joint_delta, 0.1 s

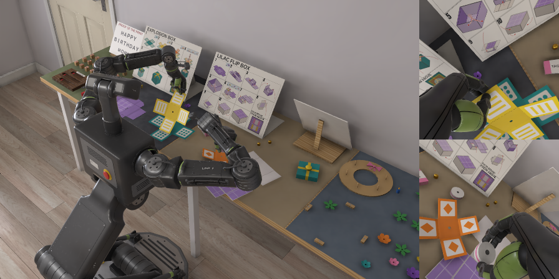R joints 112 64 -96 137 70 -81 76, 399 -206 145, 1 1 -100, 100 -1 1, 28, tips 15 26 124, 24 69 125, 6 68 125, -10 43 56, -22 42 51. L joints 104 41 -91 84 92 -91 50, 523 207 160, -42 -8 -91, -90 -10 42, 0, tips 23 -70 106, 25 -76 126, 7 -75 127, -10 -40 66, -22 -39 60. Torso joints 288. Base. Camera -671 -1135 1340, 56 53 -63, 68 -73 -1

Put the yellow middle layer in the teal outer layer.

R500500500500500500500484t501509498i499495499m500496499r500500500l500500500 L483506497511488516506501t503487487i499512498m499507499r500500500l500500500
